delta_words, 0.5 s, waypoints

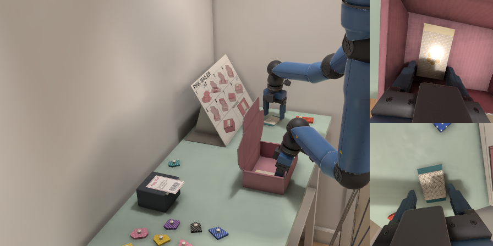R 358 925 1859, 0 100 0, -77 0 63, 72. L 288 943 1372, -25 96 11, 42 1 91, 69. Base. Camera 964, -3 45 89, 100 6 0

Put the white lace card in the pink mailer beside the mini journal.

R left 2 down 9 L right 1 up 35 near 1 tipaway 0 B500500500
